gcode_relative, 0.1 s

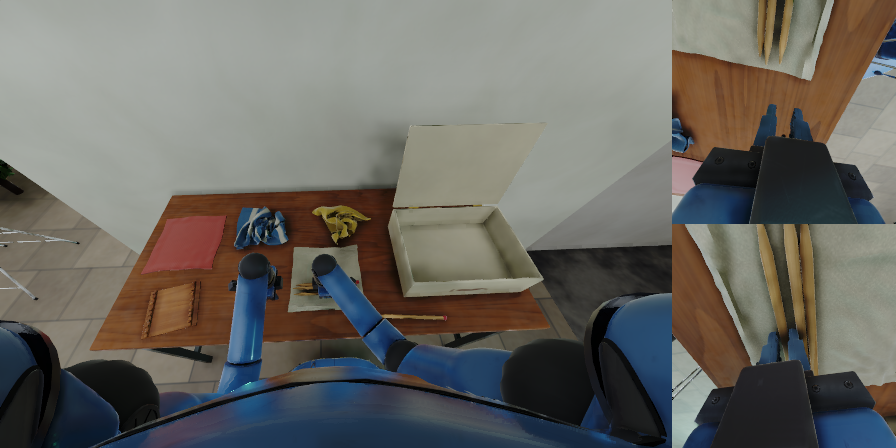R 405 19 16, 0 0 -100, 100 0 0, 16. L 383 198 99, 5 0 -100, -100 0 -5, 23. Base. Camera 104 -3 858, 60 -2 -80, -4 -100 0

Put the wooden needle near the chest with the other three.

T1 G91 G1 X0.1 Y0.0 Z1.9
